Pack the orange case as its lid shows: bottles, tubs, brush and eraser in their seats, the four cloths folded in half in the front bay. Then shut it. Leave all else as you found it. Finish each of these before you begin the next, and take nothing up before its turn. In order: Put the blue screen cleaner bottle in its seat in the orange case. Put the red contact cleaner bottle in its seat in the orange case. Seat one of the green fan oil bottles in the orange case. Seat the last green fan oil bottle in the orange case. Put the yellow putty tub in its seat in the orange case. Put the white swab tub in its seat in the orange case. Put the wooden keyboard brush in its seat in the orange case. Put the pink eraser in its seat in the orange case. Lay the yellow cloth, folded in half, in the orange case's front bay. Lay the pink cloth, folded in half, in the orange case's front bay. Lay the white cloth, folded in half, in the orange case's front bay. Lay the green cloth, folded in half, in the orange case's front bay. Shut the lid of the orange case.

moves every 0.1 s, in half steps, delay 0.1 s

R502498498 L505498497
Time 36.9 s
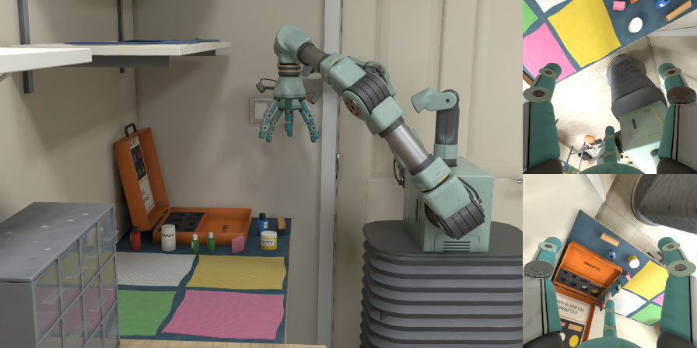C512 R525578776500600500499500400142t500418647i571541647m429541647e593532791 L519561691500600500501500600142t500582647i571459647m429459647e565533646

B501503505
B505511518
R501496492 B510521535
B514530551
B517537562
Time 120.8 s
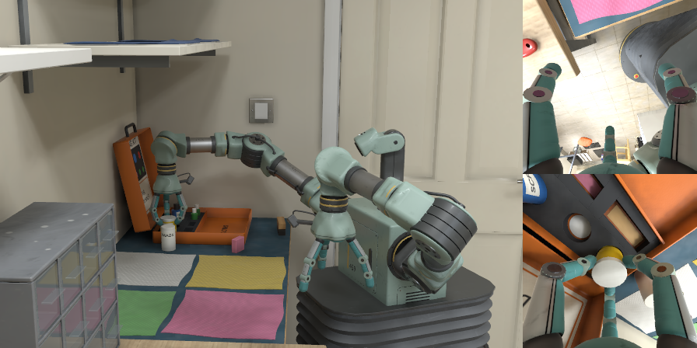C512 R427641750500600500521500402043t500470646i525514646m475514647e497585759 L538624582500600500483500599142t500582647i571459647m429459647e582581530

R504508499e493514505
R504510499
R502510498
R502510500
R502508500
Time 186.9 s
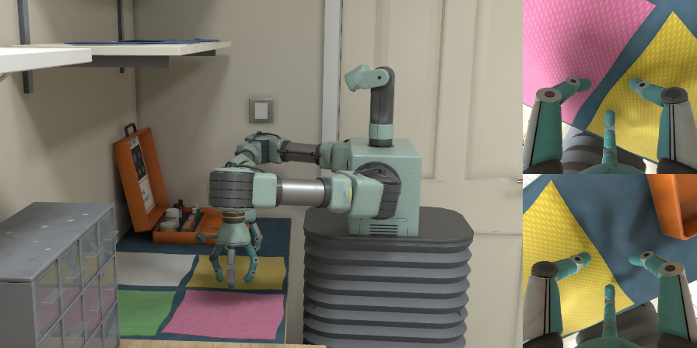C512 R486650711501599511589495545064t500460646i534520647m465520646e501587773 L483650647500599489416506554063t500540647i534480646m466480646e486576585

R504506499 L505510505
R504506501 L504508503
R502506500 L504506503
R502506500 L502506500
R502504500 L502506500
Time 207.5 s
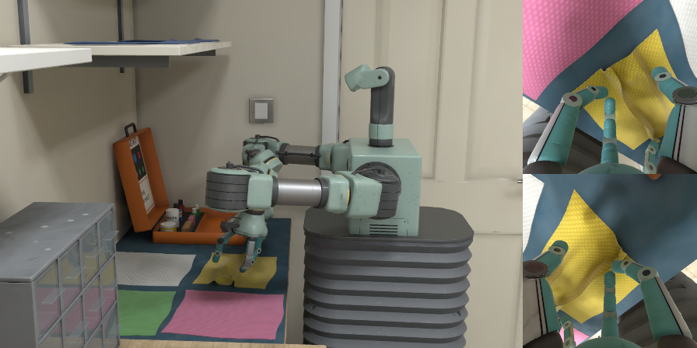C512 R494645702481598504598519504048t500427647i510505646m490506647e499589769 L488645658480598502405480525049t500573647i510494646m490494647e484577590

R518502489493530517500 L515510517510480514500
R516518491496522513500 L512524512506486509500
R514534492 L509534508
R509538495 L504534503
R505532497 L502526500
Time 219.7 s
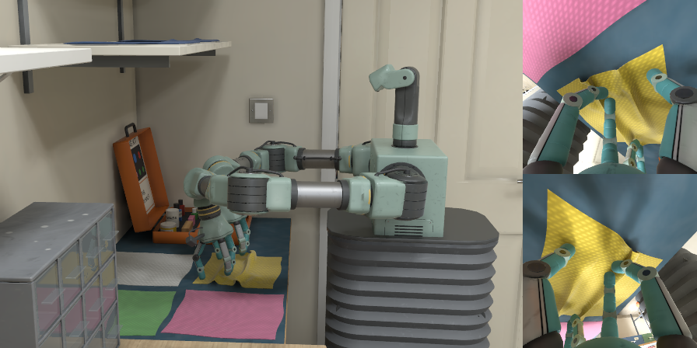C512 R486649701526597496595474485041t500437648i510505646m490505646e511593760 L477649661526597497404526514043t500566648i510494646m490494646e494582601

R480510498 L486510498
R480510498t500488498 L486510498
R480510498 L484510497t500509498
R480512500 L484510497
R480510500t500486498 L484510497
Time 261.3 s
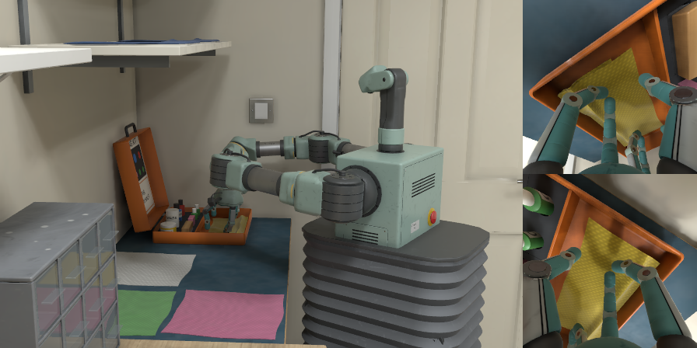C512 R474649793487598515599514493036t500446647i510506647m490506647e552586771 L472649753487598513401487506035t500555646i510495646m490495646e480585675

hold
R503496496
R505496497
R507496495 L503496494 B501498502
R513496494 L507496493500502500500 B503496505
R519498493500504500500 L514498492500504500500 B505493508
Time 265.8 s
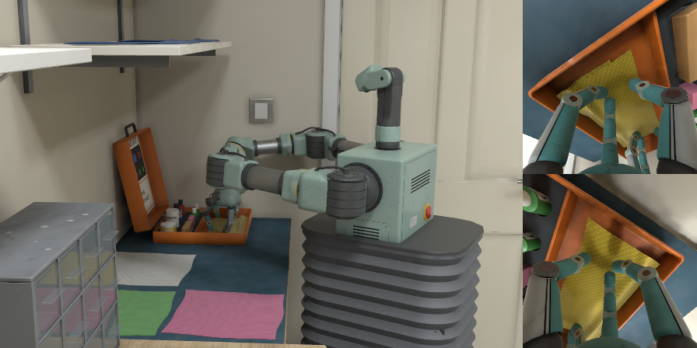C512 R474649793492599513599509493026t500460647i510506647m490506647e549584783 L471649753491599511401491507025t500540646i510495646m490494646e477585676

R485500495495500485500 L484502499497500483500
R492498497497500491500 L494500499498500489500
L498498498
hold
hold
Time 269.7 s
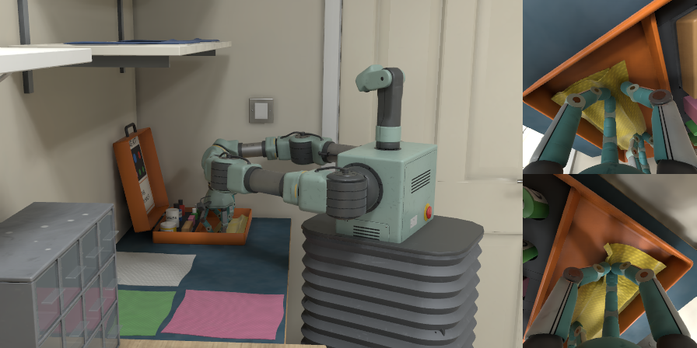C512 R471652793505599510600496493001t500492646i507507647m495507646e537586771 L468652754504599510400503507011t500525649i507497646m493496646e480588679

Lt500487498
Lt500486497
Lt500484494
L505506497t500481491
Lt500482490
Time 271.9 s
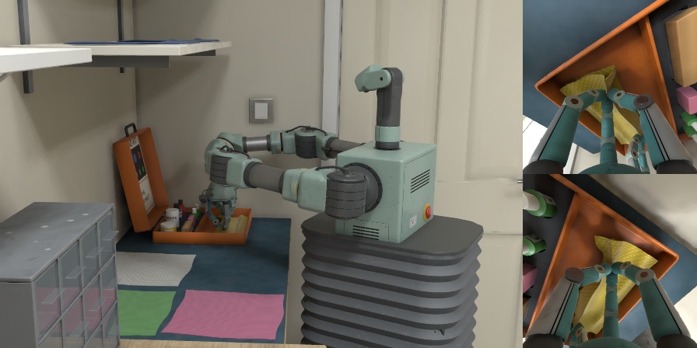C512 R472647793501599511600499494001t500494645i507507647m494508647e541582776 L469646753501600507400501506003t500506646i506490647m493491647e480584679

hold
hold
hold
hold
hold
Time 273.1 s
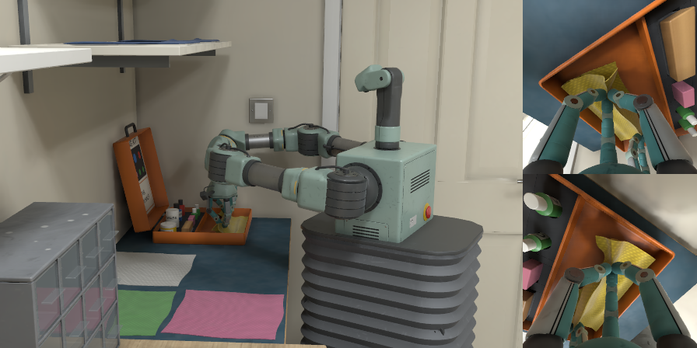C512 R472643793498599511600503494001t500494645i507507647m494508647e544581778 L470643753498600509400498506003t500505646i507490648m492491647e479582678

R507460495503500509500 L505460495503500509500
R507458495503500509500 L505460495504500511500
R507458495502500511500 L505460495504500511500
R505458493502500511500 L505458495504500511500
R507458495502500511500 L507458493503500509500
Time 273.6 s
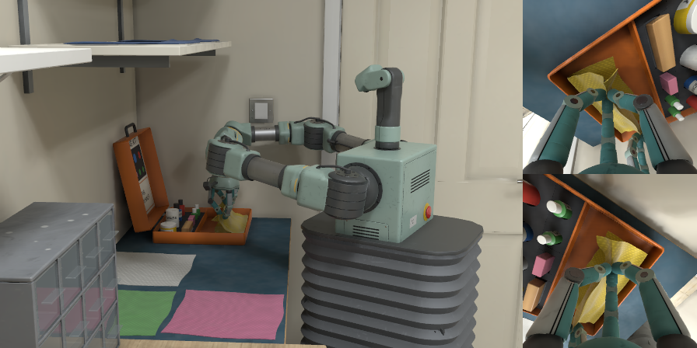C512 R473636793491599513599509494002t500494645i507507647m494508647e548576782 L470636753491599511401491506003t500504646i508490648m492491647e478577676

R505458495503500509500 L507458493503500509500
R507460495503500509500 L505460495503500509500
R505462495503500509500 L505464495503500509500
R505470495501500506500 L503470494503502507500
R505476497501500506500 L503478494
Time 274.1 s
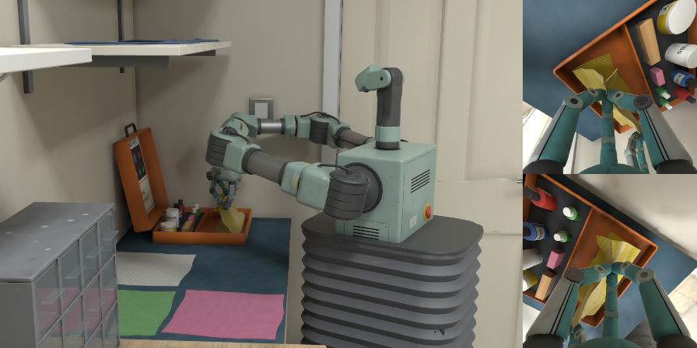C512 R474627792485598515598516494002t500494645i507507647m494508647e554572785 L471627753485598513402484506003t500504646i508490648m492491647e478570674

L503486496502500502500
hold
R501496496500500500500
hold
hold
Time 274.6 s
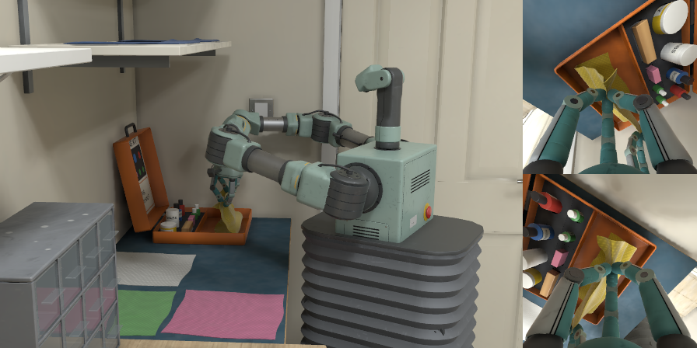C512 R474626792483597515598518494002t500494645i507507647m494508647e555571786 L471626753484598514402483506003t500504646i508490648m492491647e478569674

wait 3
R503492496 L503492496500500502500
R501484496 L501486496
R501472496502500502500 L501474496501500504500
R501462496501500504500 L501464496
R501454496501500506500 L501456496501500504500
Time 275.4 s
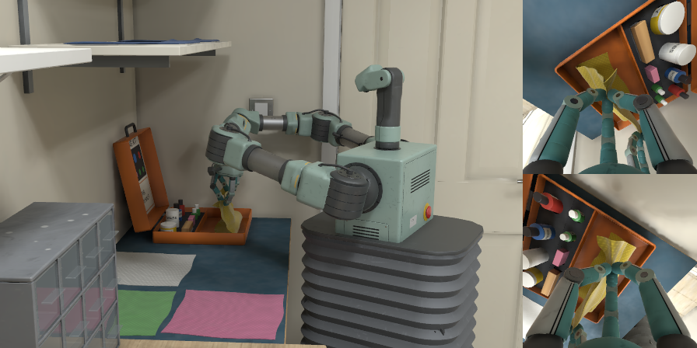C512 R474624792483597515598518494002t500494645i507507647m494508647e555570786 L471624753483598514402482506003t500504646i508490648m492491647e478568674

R501450496501502506500 L501450496501502504500
R501448496501502506500 L503448496501502506500
R501448496501500504500 L501448496501500506500
R501446496501500504500 L501446496501500506500
R501446496503500507500 L501446496501500506500
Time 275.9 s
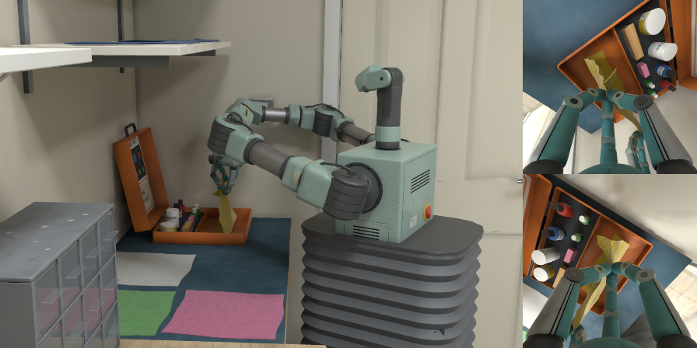C512 R473615792479597516597522494002t500494645i507507647m494508647e556565785 L471615753479597514403478506003t500504646i507490648m492491647e480562673

R501446496 L501446496501500506500
R501446496503500507500 L501448496501500506500
R501446496501500506500 L501448496501500506500
R499448496501500506500 L499448496501500506500
R496452497501500506500 L497450495501500506500
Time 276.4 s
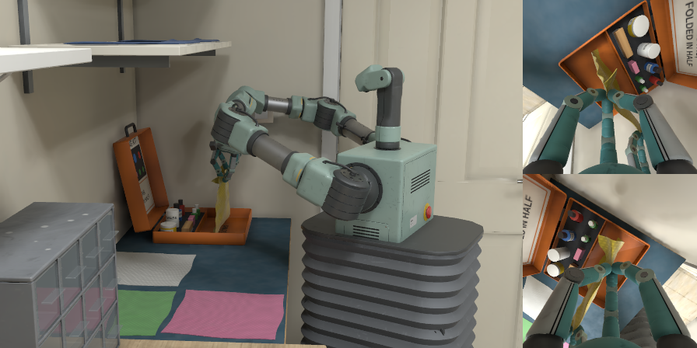C512 R473603792475595517596527494002t500494645i507507647m494508647e558559784 L470604753475596515404473506003t500504646i507490648m492491647e483553673

R492456497501500506500 L492456497503500507500
R484462497503500509500 L484464497503500509500
R474472495503502509500 L474472497503502509500
R464482498502502511500 L466480498502502511500
R458488499502502511500 L460488499502502511500
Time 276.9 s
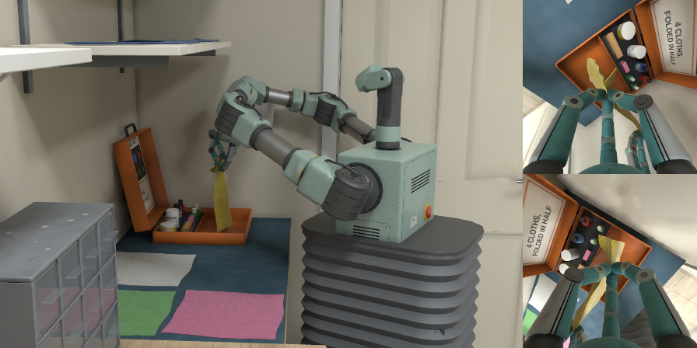C512 R471596792470594518595531494002t500494645i507507647m494508647e557556783 L468596753470594516405469506003t500504646i507490648m492491647e485550673

R455492500502500511500 L454492498502500513500
R453494500502500511500 L451494499502500513500
R456494498504500513500 L453496500502500513500
R458494499504500511500 L460496499502500511500
R468494498502500511500 L468496498503500509500
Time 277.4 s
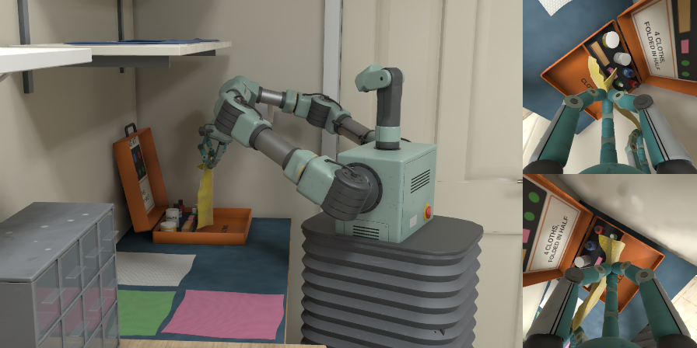C512 R461595793464591519592538494002t500494645i507507647m494508647e551558779 L458595753463591517408461506003t500504646i507490648m492491647e485550673

R476496498 L476494498503500507500
L487496496
R495498495502500502500
hold
hold
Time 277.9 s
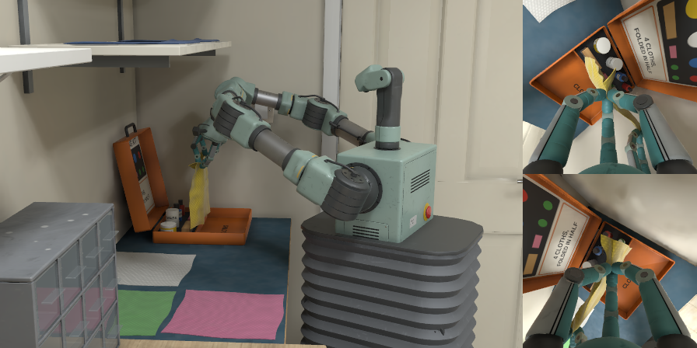C512 R456595793460589520591542494002t500494645i507507647m494508647e548559777 L453595754459589518410458506003t500504646i507490648m492491647e484551673

hold
hold
hold
hold
hold
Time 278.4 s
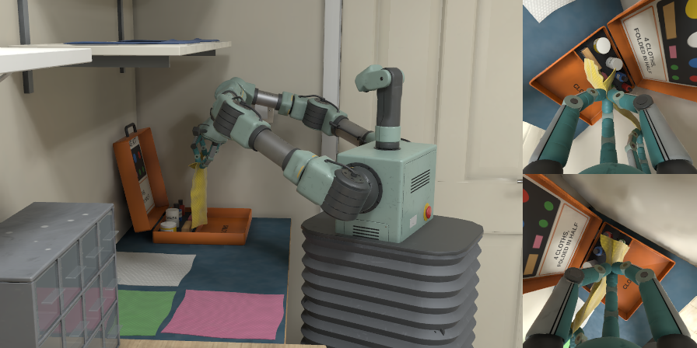C512 R456595793460589520590542494002t500494645i507507647m494508647e548559777 L453595754459589519410458506003t500504646i507490648m492491647e484551673

R503496496
hold
hold
hold
hold
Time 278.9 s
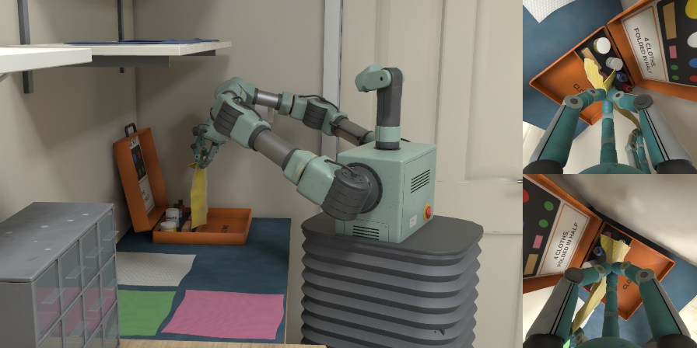C512 R456595793460589520590542494002t500494645i507507647m494508647e548559777 L453595754459589519410458506003t500504646i507490648m492491647e484551673

hold
R503502496 L501504496
R503510496500500498500 L503510496
R507522497 L505522497498500498500
R509530495499500496500 L509528497499500496500
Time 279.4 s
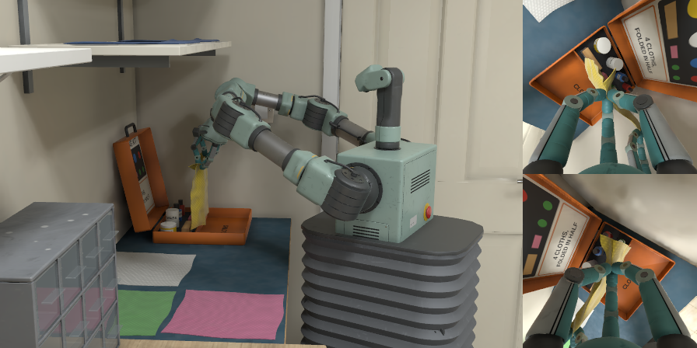C512 R456596793460589520591542494002t500494645i507507647m494508647e548560777 L454596754459590518410458506003t500504646i507490648m492491647e484552673

R517534497499500494500 L515534497499500492500
R523536496499500492500 L523536496500500490500
R531534495500500488500 L530534493500500488500
R538532495499500486500 L536532492500500488500
R540530493499500486500 L538532493500500486500
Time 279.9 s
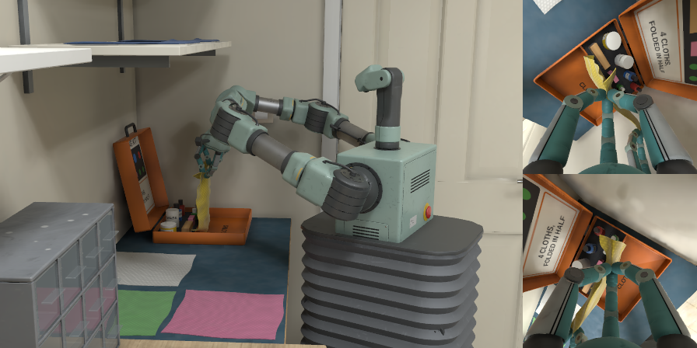C512 R460603793465591520593537494002t500494645i507507647m494508647e550562779 L457603754465592518407463506003t500504646i507490648m492491647e482555672

R542530493499500486500 L540530493499500486500
R541530495499500486500 L540530495499500486500
R541530495499500486500 L540530495499500486500
R541528495499500486500 L541530495499500486500
R540528495500500486500 L540530493500500486500
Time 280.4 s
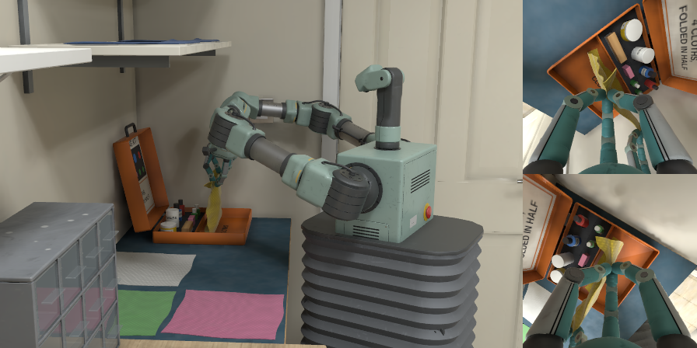C512 R468610792474595519596527494002t500494645i507507647m494508647e553563782 L465610753474595517404473506003t500504646i507490648m492491647e480558672

R540530493501500484500 L540530493500500486500
R540530495501500484500 L538532493501500484500
R538532495499500484500 L538532495499500484500
R537534496499500486500 L536532494499500484500e492538509
R538534495499500486500 L535534496499500486500
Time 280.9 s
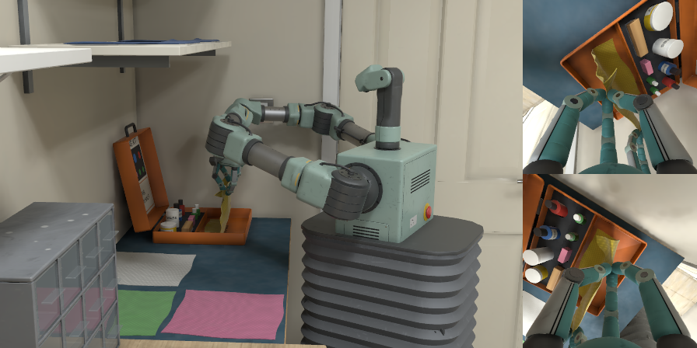C512 R476617792485597519598517494002t500494645i507507647m494508647e556564785 L473617752484597517402483506003t500504646i508490648m492491647e478563672

R538534495499500486500 L536534494499500486500
R538534495499500484500 L538534495499500486500
R538532495499500484500 L536534492500500486500
R536532494499500486500 L536534494500500486500
R533530496500500488500e499522506 L531530495500500486500
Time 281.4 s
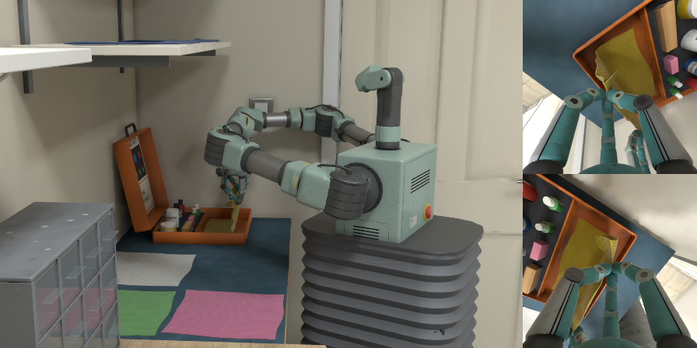C512 R484625791495598518600506494002t500494645i507507647m493508647e557566786 L481625752494599516400493506003t500504646i508490648m492491647e477569672

R527524497500500490500 L527524497500500488500
R519516495499500492500 L519516497
R511506496 L513508496
L507502495500500498500
hold
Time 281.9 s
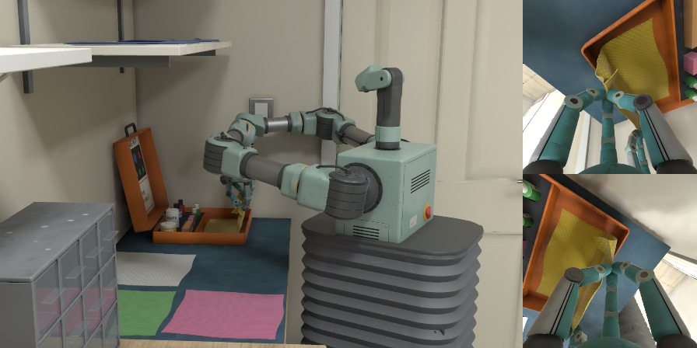C512 R488629791501599517600500494001t500494645i507507647m493508647e558569788 L485629752500599516400499507003t500504646i508490648m492491647e476574672

R503498496
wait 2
R503500496 L503502496
R505506497 L503506496
R505512497 L505514495
R505518497 L503518494
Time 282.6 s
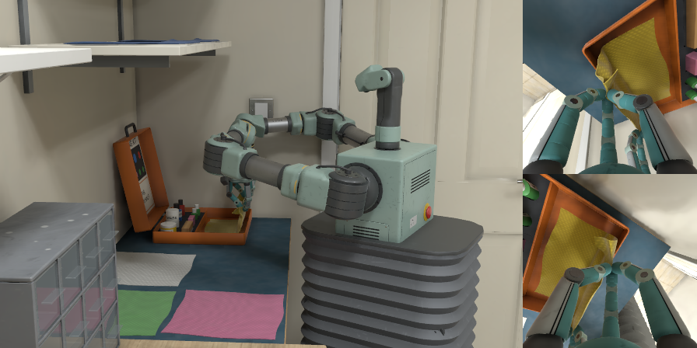C512 R489630791501599517600500494001t500494645i507507647m493508647e558569788 L486630752501599516400500506003t500504646i508490648m492491647e476575672

R499520496502500502500 L499520496500500502500
R492520497501500504500 L492520497499500504500
R482516497501500506500 L484516497
R476512498501500506500 L476512498501500506500
R470508499501500506500 L468508498501500506500
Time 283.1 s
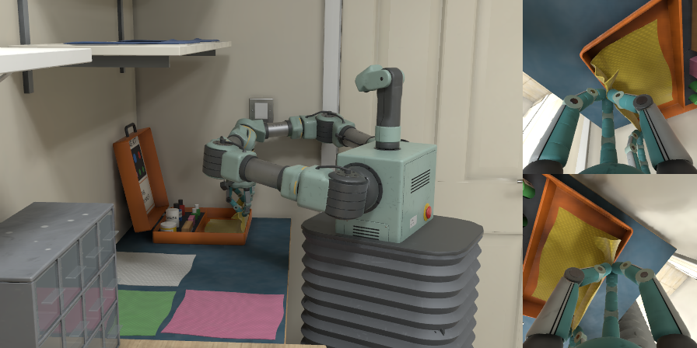C512 R488634791500599517600501494001t500494645i507507647m493508647e558572788 L485634751499599515400498507003t500504646i508490648m492491647e475577672

R466506498501500506500 L466506498501500508500
R466506498501500508500 L466506498501500506500
R465508500501500508500 L466508498501500508500
R467510500501500508500 L465510500501500508500
R467514500503500509500 L467514500501500508500
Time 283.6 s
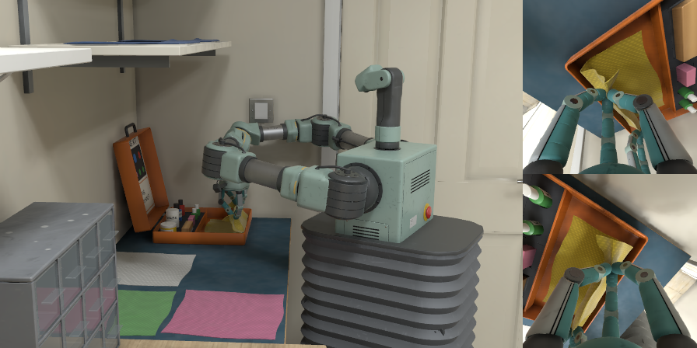C512 R481636791495598517600506494001t500494645i507507647m493508647e554574786 L478636752495599516400494506003t500504646i508490648m492491647e475578672

R468516498503500509500 L468516498501500506500
R470518499 L470518499501500506500
R470518499501500508500 L470520497501500508500
R472520499501500508500 L472520499501500508500
R474522499501500508500 L474522497501500508500
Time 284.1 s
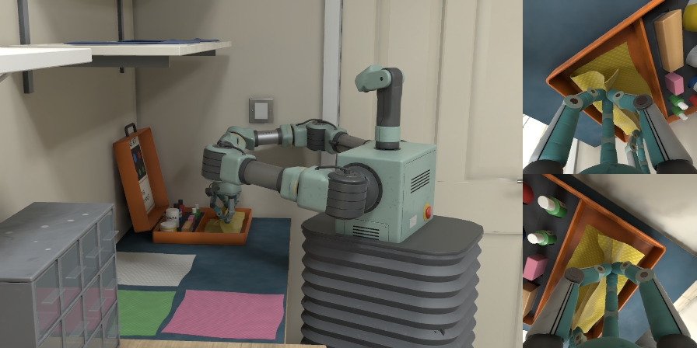C512 R473640792490598518599511494001t500494645i507507647m493508647e550578784 L471640752490598516401489507003t500504646i508490648m492491647e475580672

R476524500501500508500 L476524500501500506500
R478526498 L476526498501500506500
R480528498499500506500 L478528498499500506500
R480526496499500506500 L480528496499500506500
R484524499499500508500 L484526497499500506500
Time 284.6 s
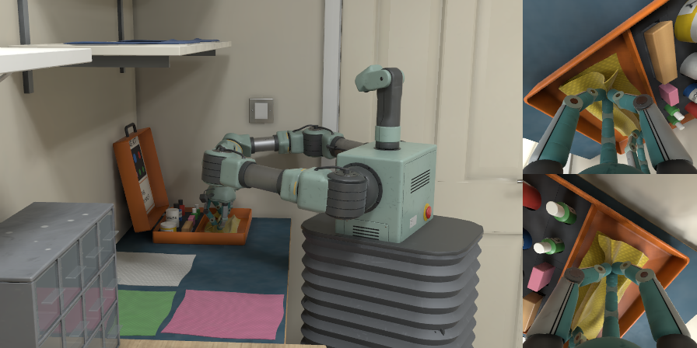C512 R468646792486597518599516494001t500494645i507507647m493508647e547583782 L465646753485598516401484507003t500504646i508490648m492491647e475583672

R488520498 L486518498
R492514499 L490512498499500504500
hold
R499502496 L498504498
L501500496
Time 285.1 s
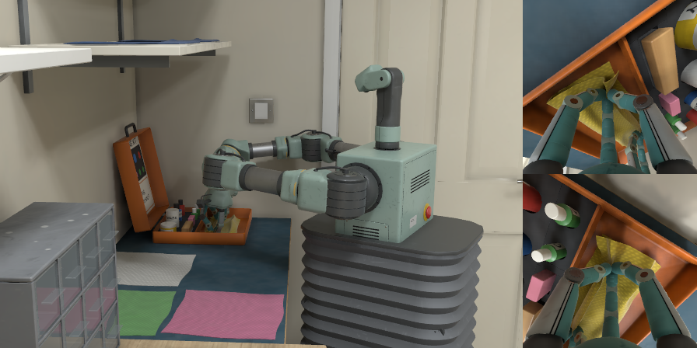C512 R465650793482597517598519493001t500494645i507507647m494508647e546587781 L462650753482597515402481507003t500504645i508490648m492491647e475585673

hold
hold
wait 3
L503498496500498498500
R505498497499500496500 L505500497501498496500
R509500495499500492500 L509502497501498492500
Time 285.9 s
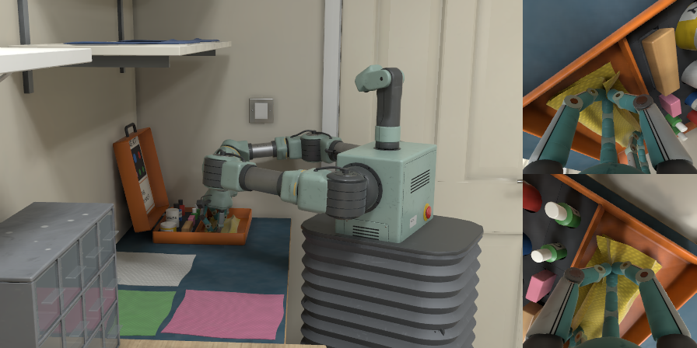C512 R465650793482597517598519493001t500494645i507507647m494508647e546587781 L462650753483597515402482506003t500504645i508490648m492491647e475585673

R511502496500500490500 L513502496500500490500
R513502496500500490500 L511502496500500490500
L511500496
R507500497499500496500 L509500497501500496500
R505498497
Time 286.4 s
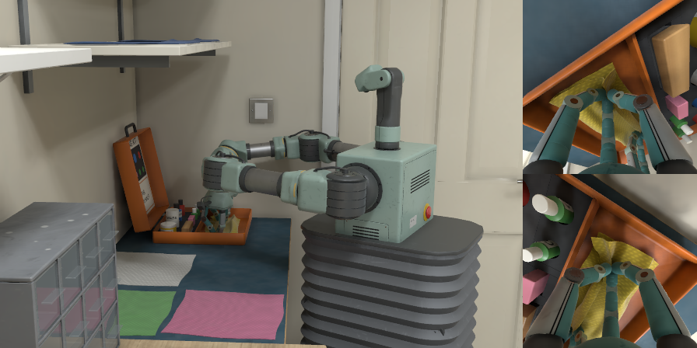C512 R467651792488598517599513494002t500494645i507507647m494508647e545586780 L464651753488598515401487506003t500504645i508490648m492491647e475586673

hold
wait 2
Rt500491499i503499499m496498500
hold
Rt500490500
Rt500486502
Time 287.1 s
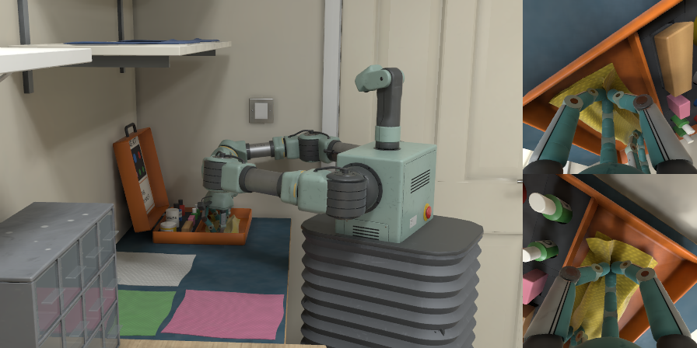C512 R467651792489598516599512493006t500489644i509506646m491506646e544586779 L465651753489598515401488506003t500504645i508490648m492491647e475587673

Rt500484502
Rt500485502
hold
hold
Rt500499500
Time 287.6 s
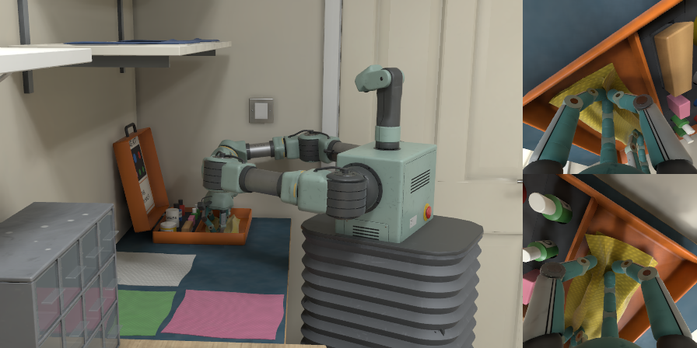C512 R467651792489598516599512493021t500469646i510506646m490506647e544586779 L465651753489598515401488506003t500504645i508490648m492491647e475587673

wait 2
Lt500507498i503504499m498503499
Lt500508498
Lt500508498
Lt500513501
Lt500515503
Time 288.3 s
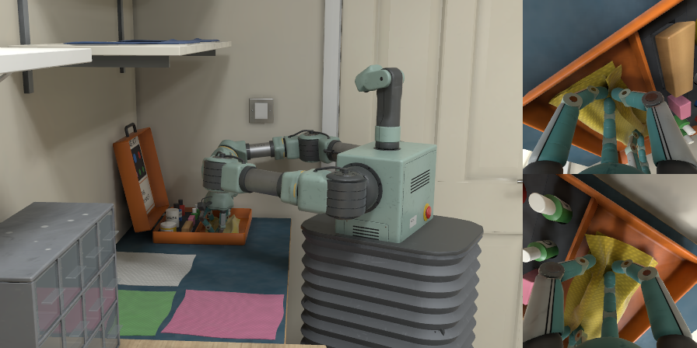C512 R467651792489598516599512493021t500468646i510506646m490506647e544586779 L465651753489598515401488506009t500514644i510494647m490494646e475587673

L501496496t500516503
Lt500512502
hold
hold
hold
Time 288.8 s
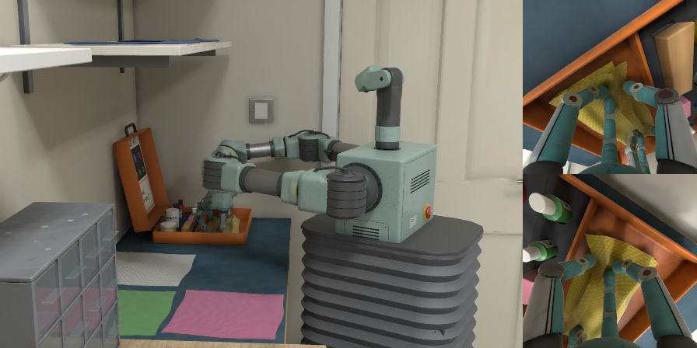C512 R467651792489598516599512493021t500468646i510506646m490506647e544586779 L465651753489598515401488506021t500532647i510494647m490494646e475587673

hold
R505492497 L503492496
R505484497 L503484496
R507470497 L505472497500500502500
R509460495502500502500 L507460495
R511452494 L511452494
R516448493 L514448492500500502500
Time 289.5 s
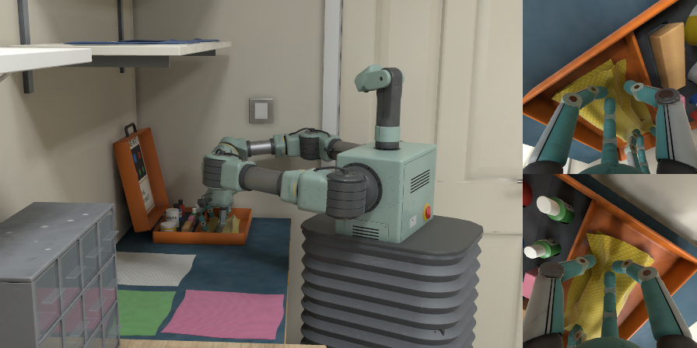C512 R467648792489598516599513493021t500468646i510506646m490506647e545584780 L465648753488598515401487506021t500532647i510494647m490494646e475584673

R518446491 L518446491
R520446489 L520448489
R522446488 L521446487
R522446488 L521448487
R522450488 L521448487
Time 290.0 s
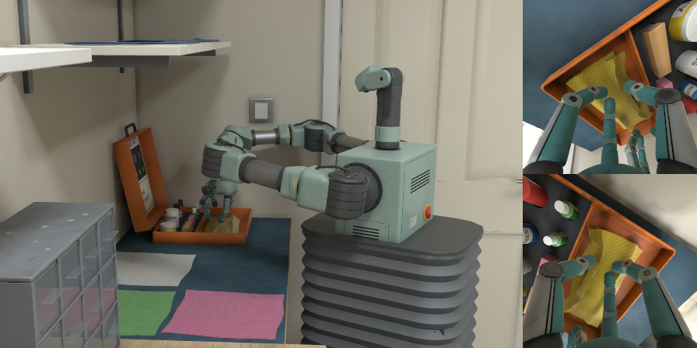C512 R471638791488598517599514494021t500468646i510506646m490506647e549577783 L468638751487598514401486506021t500532647i510494647m490494646e475577672

R521454487 L521454487
R516462491 L516462489
R512470492 L514472492
R507482493 L507482493
hold
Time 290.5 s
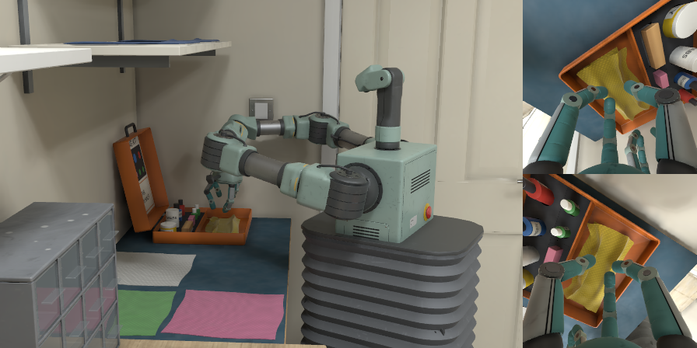C512 R474629789488598517599514493021t500468646i510506646m490506647e552572784 L472629750487598515401486506021t500532647i510494647m490494646e475572670

hold
hold
Rt500487500
Rt500479501
Rt500479500
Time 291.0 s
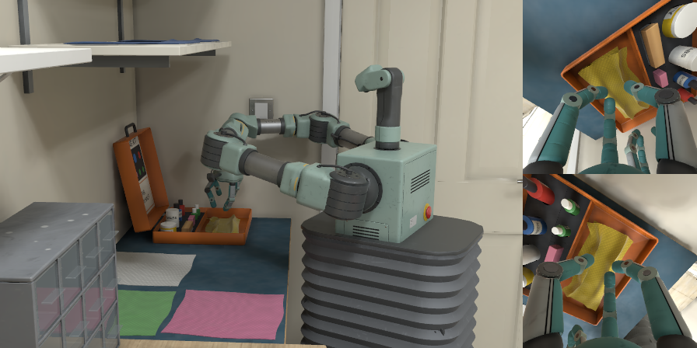C512 R475629789488598517599513494028t500457647i510506646m490506647e553571784 L472629749487598514401486506021t500532647i510494647m490494646e475571670

Rt500485500
hold
hold
hold
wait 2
Lt500519500
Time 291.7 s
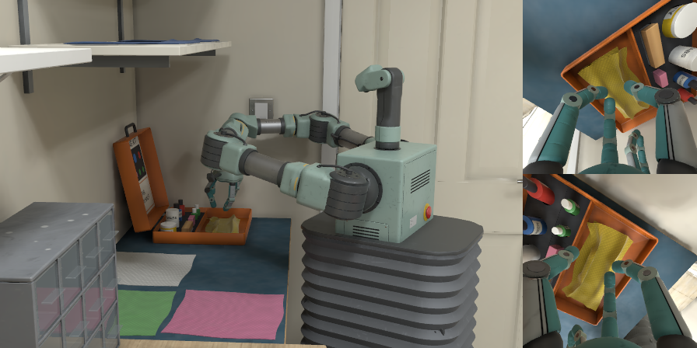C512 R475629789488598517599513493038t500442647i510506646m490506647e553571784 L472629749487598514401486506021t500532647i510494647m490494646e475571670

Lt500520501
Lt500520500
Lt500512499
hold
hold
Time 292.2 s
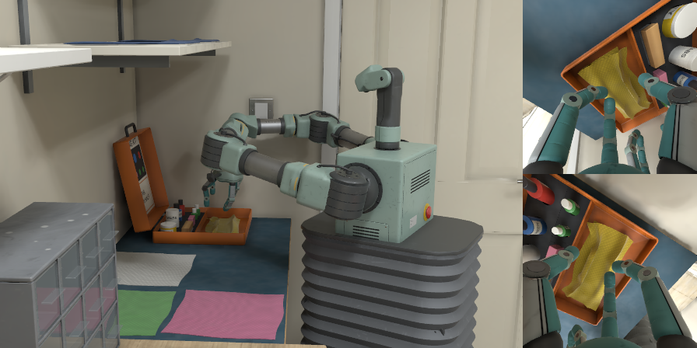C512 R475629789488598517599513493038t500442647i510506646m490506647e553571784 L472629749487598514401486506037t500556647i510494647m490494646e475571670

hold
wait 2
R506498487500502500500 L502498488500504500500
R513498474498506500500 L502498476500508500500
R522500455498512500500 L502500456498512498500
R530502436496518497500 L503502440496518497500
